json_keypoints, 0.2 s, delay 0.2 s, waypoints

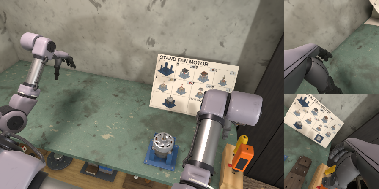R 527 -599 284, 3 -6 -100, 100 1 3, 53, tips 15 13 124, 23 80 125, 5 81 125, -14 81 122, -35 81 110. L 597 177 235, 0 0 -100, -100 0 0, 96, tips 15 12 123, 26 -105 124, 5 -106 125, -16 -106 122, -40 -102 103. Base. Camera -10 -533 810, 69 32 -64, 44 -90 2
{"right": {"points": [522.9, -591.9, 403.8, 490.7, -599.1, 282.8, 563.3, -598.4, 285.3], "thumb": [14.9, 12.8, 124.0], "index": [23.5, 80.1, 125.1], "middle": [5.0, 80.8, 125.2], "ring": [-13.8, 81.0, 121.7], "little": [-35.1, 80.6, 109.6]}, "left": {"points": [597.0, 177.1, 355.5, 539.0, 177.1, 235.5, 655.0, 177.0, 235.5], "thumb": [15.0, 12.0, 123.1], "index": [25.9, -105.4, 124.4], "middle": [5.0, -106.2, 125.3], "ring": [-16.1, -106.4, 121.7], "little": [-39.7, -102.0, 103.2]}, "base": [0.0, 0.0, 0.000]}

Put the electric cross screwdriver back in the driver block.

{"done": true}
